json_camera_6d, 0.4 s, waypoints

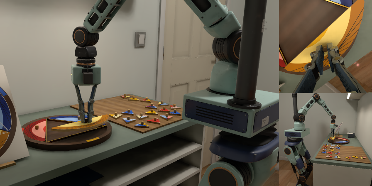R -190 83 1073, -4 97 23, 95 -4 32, 11. Base. Camera 410, 4 -97 -22
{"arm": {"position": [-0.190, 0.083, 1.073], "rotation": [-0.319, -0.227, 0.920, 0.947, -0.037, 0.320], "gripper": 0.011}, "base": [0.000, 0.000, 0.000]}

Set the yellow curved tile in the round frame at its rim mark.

{"arm": {"position": [-0.193, 0.102, 1.052], "rotation": [-0.320, -0.220, 0.922, 0.947, -0.034, 0.321], "gripper": 0.007}, "base": [0.000, 0.000, 0.000]}
